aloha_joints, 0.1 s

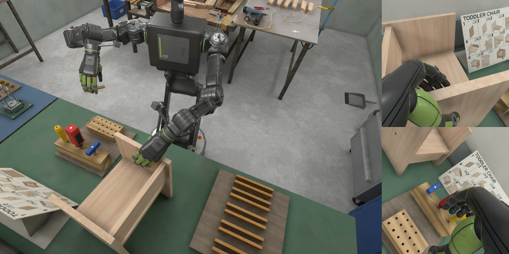R joints 68 71 -40 132 74 -93 41, 404 -279 1126, 2 -8 -100, 98 18 1, 68, tips 15 5 124, 21 88 126, 4 88 125, -13 88 121, -27 90 109. L joints 71 6 -26 50 58 -74 15, 676 25 1089, -16 -54 -82, -96 29 0, 44, tips 15 -16 124, 21 -75 125, 4 -75 125, -12 -75 122, -27 -77 109. Torso joints 459. Base. Camera 1073 265 1778, -63 -9 -77, -21 98 6
[1.244, 0.110, -0.462, 0.872, 1.010, -1.299, 0.262, 0.46, 0.015, -0.016, 0.124, 0.021, -0.075, 0.125, 0.004, -0.075, 0.125, -0.012, -0.075, 0.122, -0.027, -0.077, 0.109, 1.192, 1.233, -0.697, 2.299, 1.289, -1.629, 0.714, 0.71, 0.015, 0.005, 0.124, 0.021, 0.088, 0.126, 0.004, 0.088, 0.125, -0.013, 0.088, 0.121, -0.027, 0.090, 0.109, 0.459, 0.000, 0.000, 0.000]

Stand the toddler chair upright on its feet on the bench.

[1.242, 0.111, -0.462, 0.872, 1.010, -1.300, 0.262, 0.43, 0.015, -0.019, 0.124, 0.021, -0.075, 0.125, 0.004, -0.075, 0.125, -0.012, -0.075, 0.122, -0.027, -0.078, 0.109, 1.192, 1.233, -0.697, 2.299, 1.289, -1.629, 0.714, 0.71, 0.015, 0.005, 0.124, 0.021, 0.088, 0.126, 0.004, 0.088, 0.125, -0.013, 0.088, 0.121, -0.027, 0.090, 0.108, 0.459, 0.000, 0.000, 0.001]
